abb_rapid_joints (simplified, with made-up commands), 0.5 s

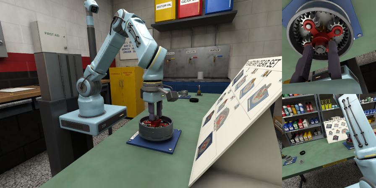R joints -3 37 -37 100 11 61 137, 536 -198 87, 0 0 -100, -34 -94 0, 29. Torso joints 495. Camera 698 -627 256, -42 88 -20, 90 42 -3
MoveAbsJ [-2.5,37.4,-37.0,99.8,11.1,61.4,137.4], v10, fine, tool0;
g_MoveTo 29.0;
Set_torso [495.4];

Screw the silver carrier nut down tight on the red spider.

MoveAbsJ [8.6,35.2,-19.3,97.1,-1.0,58.9,87.1], v150, fine, tool0;
